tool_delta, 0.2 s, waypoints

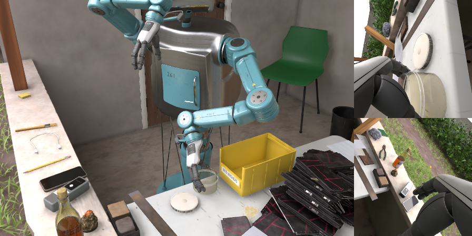R -105 397 1197, 0 100 0, -56 0 -83, 96, tips 15 -12 123, 21 106 124, 4 106 125. L 90 778 1012, 50 84 -22, 30 7 95, 96, tips 15 18 121, 21 -111 121, 4 -111 123. Camera 816, -1 46 89, 100 1 0

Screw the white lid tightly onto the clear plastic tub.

R500500500 L496499491t500500500i500499501m500500500
